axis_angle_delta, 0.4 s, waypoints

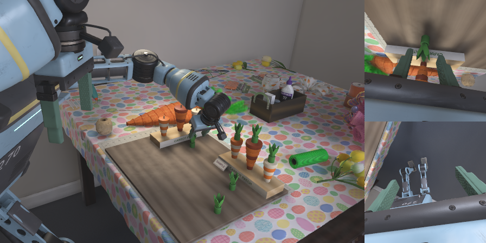R 378 -210 454, 0 0 -100, 0 -100 0, 110. L 566 418 94, -30 47 -83, -85 -53 1, 46. Base. Camera 610 -663 704, -9 88 -46, 99 12 5

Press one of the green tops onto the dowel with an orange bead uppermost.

right position: 0.0 0.0 0.0
left position: 0.2 -0.2 -1.5; rotation: 0.92 0.33 -0.19 2.1
base: 0.0 0.0 0.0
